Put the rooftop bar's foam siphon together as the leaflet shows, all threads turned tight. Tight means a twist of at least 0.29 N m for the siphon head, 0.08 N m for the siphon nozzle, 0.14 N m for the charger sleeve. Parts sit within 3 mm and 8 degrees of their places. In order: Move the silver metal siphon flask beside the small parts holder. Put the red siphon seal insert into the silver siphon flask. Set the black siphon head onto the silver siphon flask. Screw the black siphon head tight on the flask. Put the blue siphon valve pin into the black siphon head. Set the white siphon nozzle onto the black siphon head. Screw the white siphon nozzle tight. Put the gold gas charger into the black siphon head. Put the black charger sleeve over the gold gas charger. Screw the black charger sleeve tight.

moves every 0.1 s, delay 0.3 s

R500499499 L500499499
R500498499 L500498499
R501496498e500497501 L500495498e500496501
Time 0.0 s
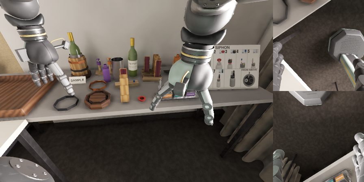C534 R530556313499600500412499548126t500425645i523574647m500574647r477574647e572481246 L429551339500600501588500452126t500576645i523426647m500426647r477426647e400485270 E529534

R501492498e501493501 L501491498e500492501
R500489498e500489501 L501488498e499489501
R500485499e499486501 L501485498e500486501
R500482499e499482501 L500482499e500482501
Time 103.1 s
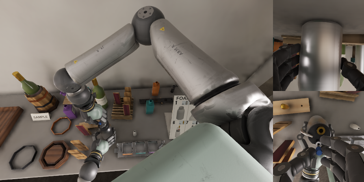C549 R452638318508600501599492515010t500487645i523512646m500514647r477510646e508533340 L455676321513539591401499514067t500545645i523462646m500461646r477463646e410627191 E470550

R501500499500469500500
R501500498500462500500t500502500
R501500497499457500500t500501500m500497499
R501500498499455500500i500501500r500501500e500494498
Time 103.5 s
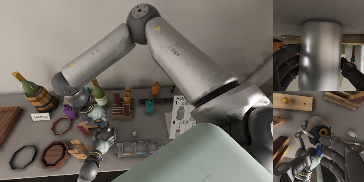C549 R452639318508600504590491543009t500488644i523511646m500514647r477509646e506531339 L455676321512539591401499514067t500545645i523462646m500461646r477463646e410627191 E470550

R502500499500456500500t500501500
R502500499500462500500
R501499499500470500500
R501500498499479500500t500501499m500498499
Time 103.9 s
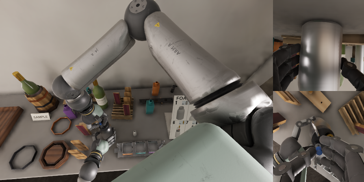C549 R452639317504600508543491590009t500487645i523512646m500514647r477510646e505527337 L455676321513539591401499514067t500545645i523462646m500461646r477463646e410627191 E470550

R501500499499488500500
R501500499500495500500
hold
hold
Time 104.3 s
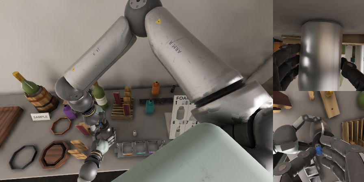C549 R451640317501600508511492599009t500487645i523512646m500514647r477510646e506525337 L455676321513539591401499514067t500545645i523462646m500461646r477463646e410627191 E470550

Rt500502499m500497499
Rt500503499i500499500
R502501500r500499500
R502503500
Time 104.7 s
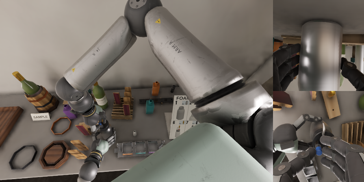C549 R451640317501600508510491599009t500487645i523512646m500514647r477510646e505525337 L455676321513539591401499514067t500545645i523462646m500461646r477463646e410627191 E470550

R501504499m500496499
R501505499t500502500m500497499
R501504499t500501500r500501500
R501503499m500499500r500502500
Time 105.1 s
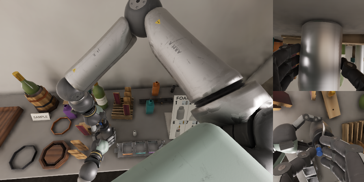C549 R452641317501600508510491599008t500487644i523511646m500514647r477509646e505526337 L455676321513539591401499514067t500545645i523462646m500461646r477463646e410627191 E470550

Rt500498501i500501501r500503501
Rm500501501
hold
hold
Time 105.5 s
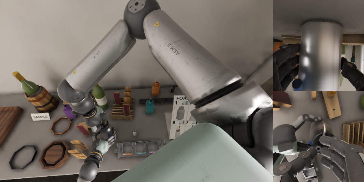C549 R452643317501600508510491599005t500488645i523512646m500512646r477511646e505527337 L455676321513539591401499514067t500545645i523462646m500461646r477463646e410627191 E470550

Rt500499500
hold
hold
R501498499
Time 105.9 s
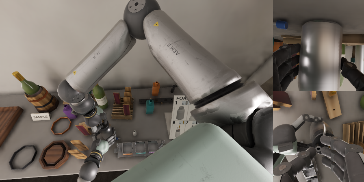C549 R452643317501600508510491599007t500487645i523512647m500512647r477512647e505527337 L455676321513539591401499514067t500545645i523462646m500461646r477463646e410627191 E470550

R502490499500502500500
R502481499500507501500
R503482500500524502500
R503487499501540504500 L501499499
R504490499501547504500 L501496494
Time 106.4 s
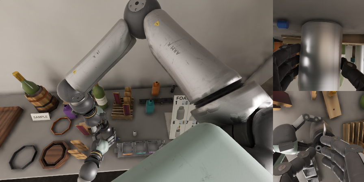C549 R452640316501600508513492599008t500486645i523512647m500512647r477512647e506525337 L455676321513539591401499514067t500545645i523462646m500461646r477463646e410627191 E470550

R505490499502549504500 L500493488
R507491498503550504500 L499492481
R508492497503550504500e501496499 L498494476
R509494497504550503500e497490495 L498496471
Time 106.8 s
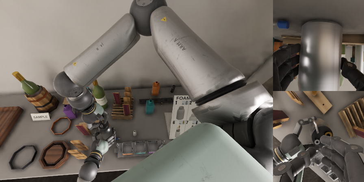C549 R453634316501600508567493574008t500486645i523512647m500512647r477512647e510526339 L455676319513540591401499514067t500545645i523462646m500461646r477463646e409626188 E470550

R510494497504549502500e494489493 L497496470
R510496498504550501500e494491494 L496498470
R510497498504550501500e493492493 L497499471
R510498498505550500500e493496494 L497499470
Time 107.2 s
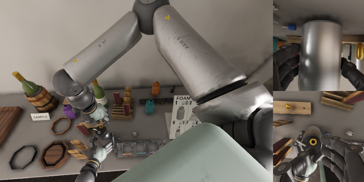C549 R456631316504599511600495508008t500486645i523512647m500512647r477512647e510523338 L454674308513540591401500514067t500545645i523462646m500461646r477463646e406622179 E470550

R511498499505550499500e493494493 L497498470
R511499499504549498500e495496495 L497498470
R511499498503549498500e498502499 L497498471
R511500499503550497500e501501501 L498499474
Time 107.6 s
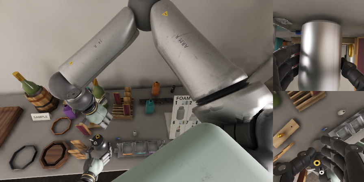C549 R460630315513599511578497437008t500486645i523512647m500512647r477512647e507520336 L451674295513540591401500514067t500545645i523462646m500461646r477463646e402616171 E470550

R511500499502548497500e505505505 L498499478
R509500499502541497500e508508508 L499498484
R508500499501531497500 L500498489
R505499499500517499500 L501498494i500517498r500516496
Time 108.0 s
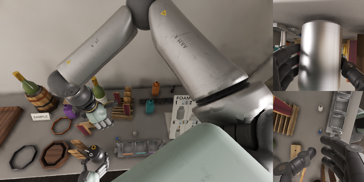C549 R465630315523597502515499401008t500486645i523512647m500512647r477512647e508521337 L450674284513540591401500514067t500545645i523462646m500461646r477463646e400610165 E470550

L501499495500500501500
hold
hold
hold
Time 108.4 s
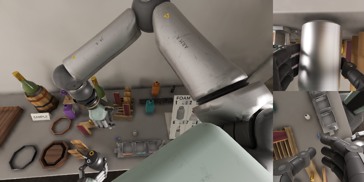C549 R467630314525597494476500403008t500486645i523512647m500512647r477512647e511523339 L449674279512540591401500514067t500545645i523461646m500461646r477463646e399608163 E470550

hold
hold
R502500500
L502499500
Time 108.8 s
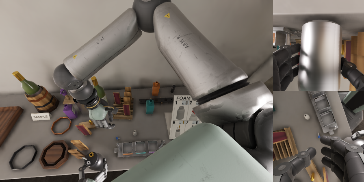C549 R467630314525597494476500403008t500486645i523512647m500512647r477512647e511523339 L449674279512540591401499514067t500545645i523461647m500461646r477463646e399608163 E470550

hold
L502498500
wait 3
Rt500491503i500513503m500508503r500513504
Rt500471506i500541505m500525505r500544504
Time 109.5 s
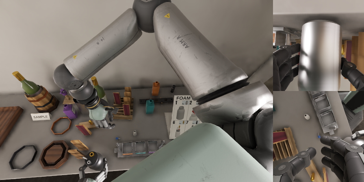C549 R467630314525597494477500403008t500486645i523512647m500512647r477512647e511523339 L449674279512540591401499514067t500545645i523461647m500461646r477463646e399608163 E470550

Rt500454505i500564497m500549503r500568495
Rt500448498i500570484m500549498r500568486
Rt500464496m500529497r500552479
Rt500478495m500521495
Rt500488496i500513491r500515489
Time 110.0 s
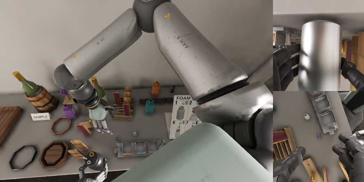C549 R467630314525597494477500403085t500450652i523570648m500553652r477572647e511523339 L449674279512540591401499514067t500545645i523461647m500461646r477463646e399608163 E470550

Rt500492497i500509493m500509497
R502500500500499500500t500496497i500508494m500501498
R502502500500493501500t500501498m500496499
R502505499501486502500t500506499m500492500
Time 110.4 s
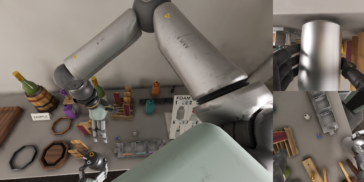C549 R467630314525597494477500403126t500428647i523597633m500573647r477601630e511523339 L449674279512540591401499514067t500545645i523461647m500461646r477463646e399608163 E470550

R502507498501482503500t500509500m500490500
R502507498500480504500t500511500m500490500
R502508499499476505500t500509500m500489500
R502510500499473505500t500507500m500489500
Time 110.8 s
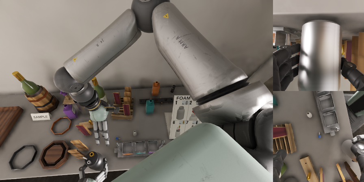C549 R467632314523597499494500400115t500432645i523603629m500565647r477602630e510523338 L449674279512540591401499514067t500545645i523461647m500461646r477463646e399608163 E470550

R503511500498472505500t500506500m500489500
R502511499498471505500t500506500m500489500e504498502
R502511499497471505500t500507500m500489500e505497502
R502511499497471505500t500508500m500489500
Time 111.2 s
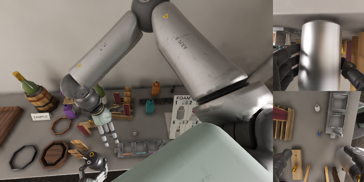C549 R467637314515599505533499406093t500441646i523603629m500552647r477602630e510523339 L449674279512540591401499514067t500545645i523461647m500461646r477463646e399608163 E470550

R503511499496471504500t500508500m500489500
R503511499496471504500t500509500m500488500
R502511500495471504500t500509499m500488500
R502511500495471503500t500509499m500488499
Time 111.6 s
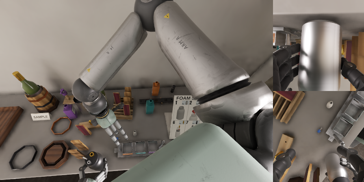C549 R467642314506600505571499429073t500449646i523603629m500539647r477602630e513523340 L449674279512540591401499514067t500545645i523461647m500461646r477463646e399608163 E470550

R502511500495471502500t500509500m500488500e504504503
R501511500495471502500t500509500m500495500e503505503
R501511500495471501500t500510500m500495500e506515507
R502512500494471501500t500511500e506517507
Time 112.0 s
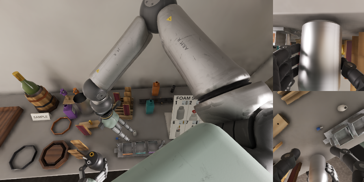C549 R467648314500600499594499467049t500458645i523603629m500526647r477602630e516525342 L449674279512540591401499514067t500545645i523461647m500461646r477463646e399608163 E470550

R502512500494471500500t500512500e504516506
R501511500495471499500t500503500m500498500e498516503
R501511500495471499500t500503499i500498502m500493498r500499501
R500511500495471499500t500502500i500500499m500499500r500500499e492512499
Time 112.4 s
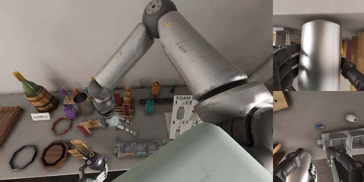C549 R467653314501600491599499511034t500469645i523603629m500521647r477602630e518532345 L449674279512540591401499514067t500545645i523461647m500461646r477463646e399608163 E470550

R500511500495471498500t500506500m500501500e489515498
R501511499495470497500t500505500i500501499e486520496
R501511500496471496500t500501500i500502498m500501500e484515495
R501511499496471496500t500502500m500501500r500502498e480515491
